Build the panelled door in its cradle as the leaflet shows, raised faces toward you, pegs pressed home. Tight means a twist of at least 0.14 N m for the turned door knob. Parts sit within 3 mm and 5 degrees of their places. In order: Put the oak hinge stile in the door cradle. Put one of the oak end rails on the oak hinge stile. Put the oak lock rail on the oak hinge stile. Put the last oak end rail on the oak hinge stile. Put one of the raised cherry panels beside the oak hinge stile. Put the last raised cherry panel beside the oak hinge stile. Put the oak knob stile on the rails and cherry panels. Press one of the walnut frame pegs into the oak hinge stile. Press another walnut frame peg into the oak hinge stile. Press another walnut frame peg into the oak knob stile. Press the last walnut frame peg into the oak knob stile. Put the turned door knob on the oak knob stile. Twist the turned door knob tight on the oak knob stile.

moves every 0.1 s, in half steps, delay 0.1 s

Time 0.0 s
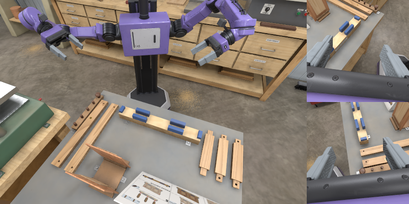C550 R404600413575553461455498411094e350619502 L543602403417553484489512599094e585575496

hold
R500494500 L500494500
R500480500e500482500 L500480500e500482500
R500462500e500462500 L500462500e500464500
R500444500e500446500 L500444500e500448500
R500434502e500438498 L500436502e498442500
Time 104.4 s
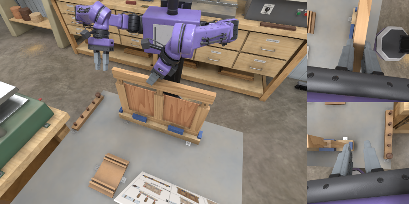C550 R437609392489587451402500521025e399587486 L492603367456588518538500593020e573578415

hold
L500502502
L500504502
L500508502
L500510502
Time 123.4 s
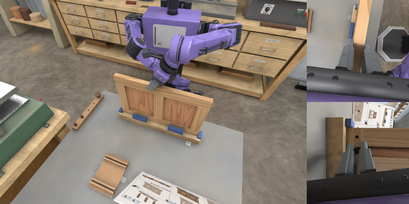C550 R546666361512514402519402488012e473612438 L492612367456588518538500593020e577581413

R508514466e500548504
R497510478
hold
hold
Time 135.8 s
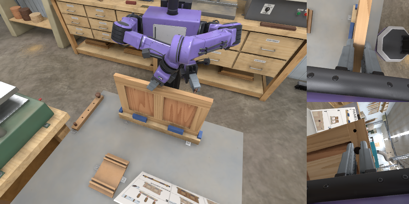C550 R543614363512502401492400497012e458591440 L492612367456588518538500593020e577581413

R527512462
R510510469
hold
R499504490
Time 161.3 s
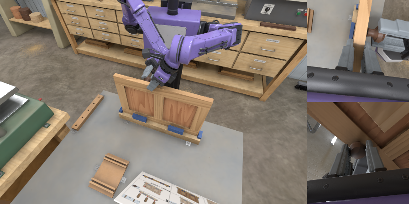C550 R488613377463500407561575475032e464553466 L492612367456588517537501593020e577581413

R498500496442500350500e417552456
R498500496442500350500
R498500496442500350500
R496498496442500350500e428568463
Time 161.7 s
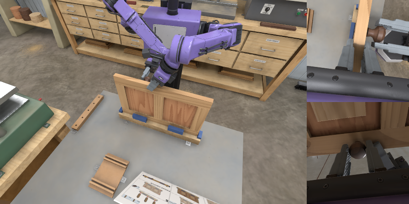C550 R488613377463500407593496463032e451560459 L492612367456588517537501593020e577581413

R498498496442500350500
R498498496442500348500
R496500498440500348500e442584472
R498500498440500348500
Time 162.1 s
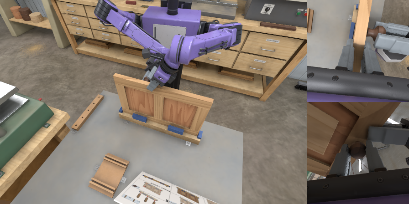C550 R488613377463500407555419478032e440571454 L492612367456588517537501593020e577581413

R496500498442500350500
R496500496442500350500e457592479
R496500496442500350500
R498500496442500348500
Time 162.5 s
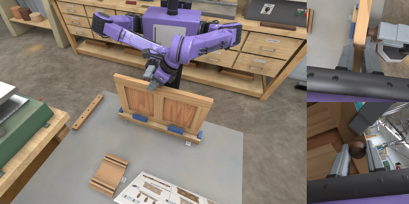C550 R488613377463500407476403510032e432584450 L492612367456588517537501593020e577581413

R498500498442500348500e475602488
R498500498442500350500
R496500498442500350500
R496500496442500350500e490604497 Le498498500
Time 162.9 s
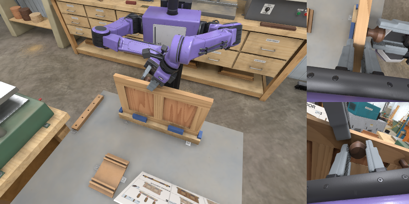C550 R488613377463500407415460534032e428600448 L492612367456588517537501593020e577581413

R498500498442500350500
R498500498442502348500
R498500498442502348500
R498500500440502348500e515598509
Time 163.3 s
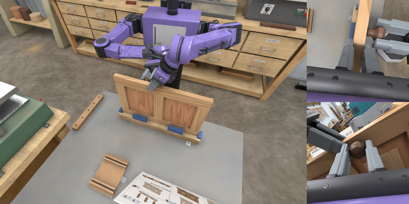C550 R488613377463500407418547533032e427615448 L492612367456588517537501593020e577581413

R498500500440502350500
R500500502442500350500
R502500504442500350500
R502500506442500350500
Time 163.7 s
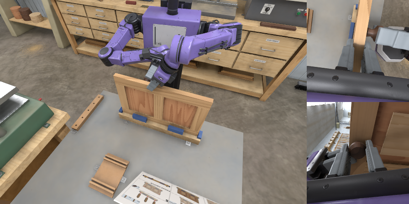C550 R488613377463500407493600503032e430634450 L492612367456588518537500593020e577581413

R502500506445500358500e531576518
R502500506459500397500
hold
R502500504491500477500
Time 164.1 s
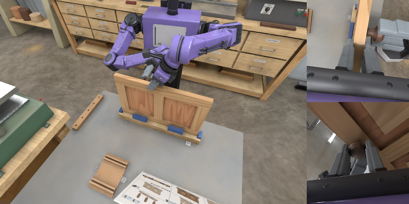C550 R488613377462500407551583479032e434642452 L492612368456588518538500593020e577581413

hold
hold
hold
R502500504500500500510
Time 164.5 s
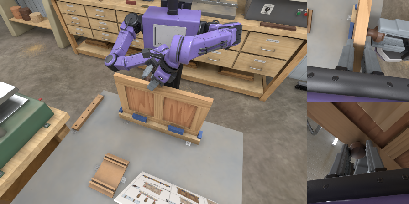C550 R488613377462500407556580477032e434644453 L492612368456588518538500593020e577581413

hold
hold
hold
R498498498510500525500
R496498494527500570500
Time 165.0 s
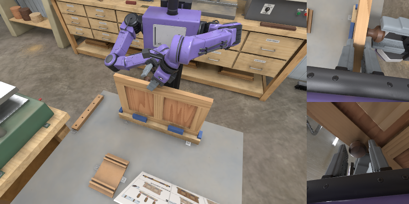C550 R488613378462500407556580477042e435644453 L492612367456588518537500593020e577581413

R497500492545500611500
R496500494555500638500
R498500498558500646500
R498500500558500648500e475420486
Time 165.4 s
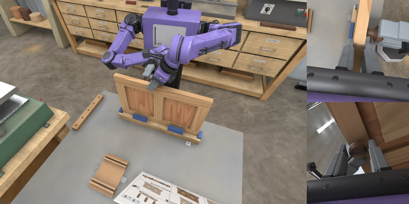C550 R488613377462500407511599495042e431637451 L492612367456588518537500593020e577581413

R500500500558500648500
R500500500560500648500
R500500500560500648500
R500500500560500648500e494406494
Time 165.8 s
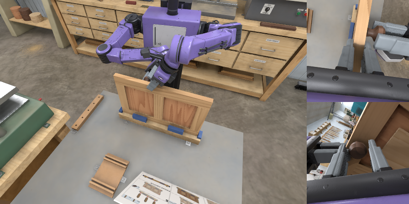C550 R488613377463499407435572526042e428623448 L492612367456588518537500593020e577581413

R500500500558500648500
R498498500558500648500
R498498500558500648500e510408503
R500498500558502648500
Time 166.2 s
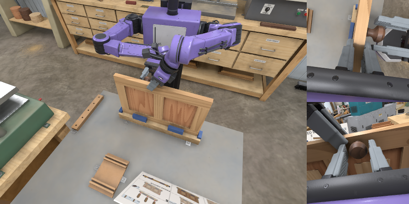C550 R488613377463499407408490537042e427607448 L492612367456588518537500593020e577581413

R500500502558502648500
R500500500560500648500
R500500502560500646500e527412516
R500500500560500646500
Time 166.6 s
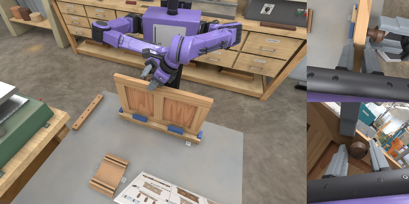C550 R488613377463499407450416521042e430591449 L492612367456588518537500593020e577581413

R500500502558502646500
R500500500558500648500e545418523
R500498500558502648500
R498500500560500648500
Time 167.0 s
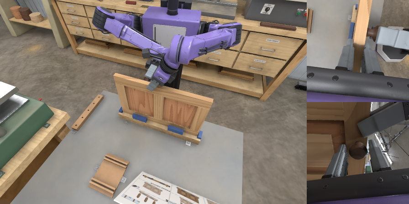C550 R488613377463499407529405489042e436577452 L492612367456588518537500593020e577581413

R498498500560502648500e556428530
R498500502560502646500
R500500502558502646500
R500500502558500646500e568442537
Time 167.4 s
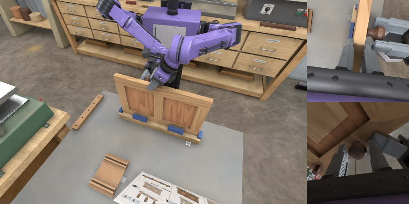C550 R488613376463500407590476464042e448563458 L492612367456588518537500593020e577581413

R500500500560500648500
R500500500560500648500
R500498500558502648500e577458541
R500498502558502648500
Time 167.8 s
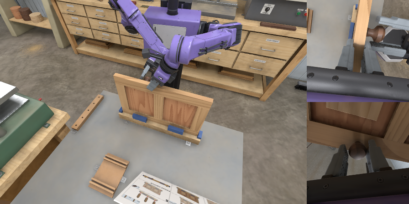C550 R488613376463500407580552468042e457556463 L492612367456588518537500593020e577581413

R500498502548502623500
R500500502533502578500
R498500500516500535500
hold
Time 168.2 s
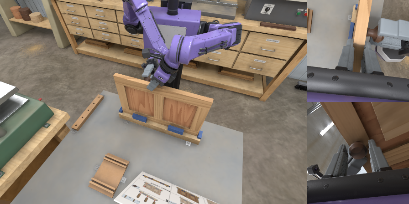C550 R488613377462499407523597490042e469551469 L492612367456588518537500593020e577581413

hold
R500500500
R502500500500500500460
R502500500500500500460
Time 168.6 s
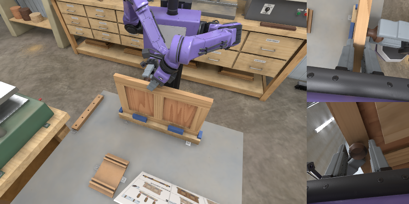C550 R487613377463500407519598493042e469551469 L492612367456588518537500593020e577581413

R500500500500500500460
hold
R500500500497500492500
R500500500481500453500
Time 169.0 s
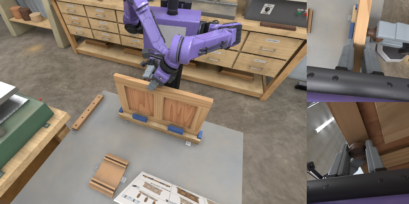C550 R487613377463500407519598492032e469551469 L492612367456588518537500593020e577581413

R500500500464500409500e446520470
R500500500450500372500
R500500500443500358500
R500500500442500352500e419544457
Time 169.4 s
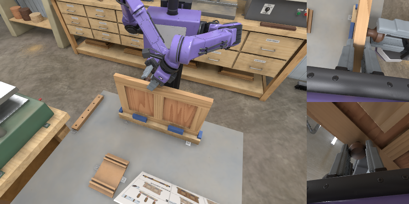C550 R488613377463500407562574475032e463553466 L492612367456588518537500593020e577581413

R500500502442500352500
R500500502442500352500
R500500500442500352500e426562463
R500500500442500352500
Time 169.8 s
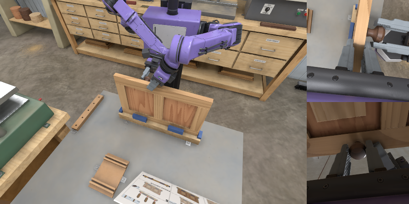C550 R488613377462500407593495462032e451560459 L492612367456588518538500593020e577581413

R500500500442500352500
R500500500442500352500e438576470
R500500502442500352500
R500500502442500352500
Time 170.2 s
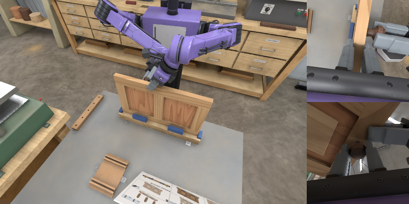C550 R488613376462500407554419478032e440571454 L492612367456588518537500593020e577581413

R500500502442500352500
R500500502442500352500e459590481
R500500502442500352500
R500500500442500352500
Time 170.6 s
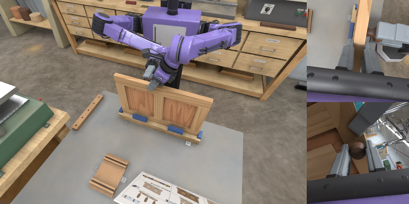C550 R488613377462500407475404510032e432585450 L492612368456588518537500593020e577581413

R500500500442500352500
R500500500442500352500e483600491
R500500502442500352500
R500500502440500352500
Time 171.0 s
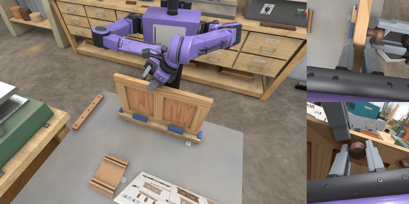C550 R488613376462500407415461535032e428600448 L492612367456588518537500593020e577581413

R500500502440500352500
R502500502440500352500e502598504
R502500502442500352500
R502500502442500352500
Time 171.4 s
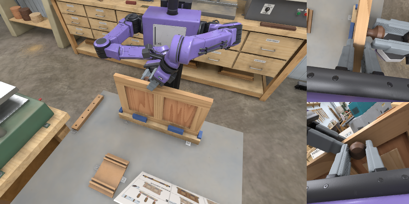C550 R487613376462500407419548533032e427616448 L492612367456588518537500593020e577581413

R502500502442500352500
R502500502442500352500e521590515
R502500502442498352500
R502500502442498352500
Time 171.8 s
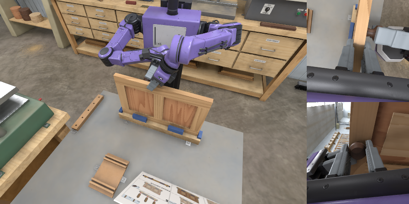C550 R487613376462500407494600503032e430634450 L492612367456588518538500593020e577581413

R502500502443500360500
R502500502459500397500
hold
hold
